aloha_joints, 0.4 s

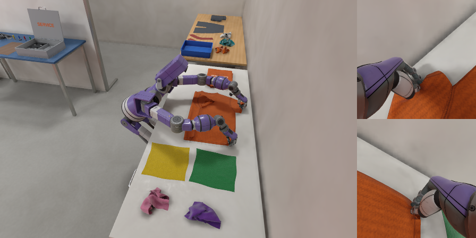R joints 130 28 -88 61 -114 61 -140, 762 -167 817, 4 1 -100, 100 -3 4, 0, tips 16 38 125, 22 52 126, 3 51 126, -12 47 122. L joints 126 36 -80 50 72 -57 17, 772 295 815, 4 0 -100, -100 -1 -4, 0, tips 16 -49 120, 27 -54 125, 4 -53 124, -12 -52 122. Torso joints 220. Base. Camera 764 -1293 1956, -26 71 -66, 93 36 2
[2.201, 0.621, -1.392, 0.875, 1.256, -1.003, 0.297, 0.00, 0.016, -0.049, 0.120, 0.027, -0.054, 0.125, 0.004, -0.053, 0.124, -0.012, -0.052, 0.122, 2.266, 0.488, -1.542, 1.063, -1.987, 1.057, -2.436, 0.00, 0.016, 0.038, 0.125, 0.022, 0.052, 0.126, 0.003, 0.051, 0.126, -0.012, 0.047, 0.122, 0.220, 0.000, 0.000, 0.000]

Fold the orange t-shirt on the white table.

[2.201, 0.620, -1.393, 0.872, 1.257, -1.010, 0.293, 0.00, 0.020, -0.071, 0.107, 0.020, -0.037, 0.116, 0.004, -0.045, 0.120, -0.012, -0.051, 0.122, 2.262, 0.491, -1.544, 1.067, -1.989, 1.055, -2.434, 0.00, 0.020, 0.077, 0.104, 0.018, 0.027, 0.114, 0.005, 0.039, 0.120, -0.012, 0.047, 0.122, 0.220, 0.000, 0.000, 0.000]
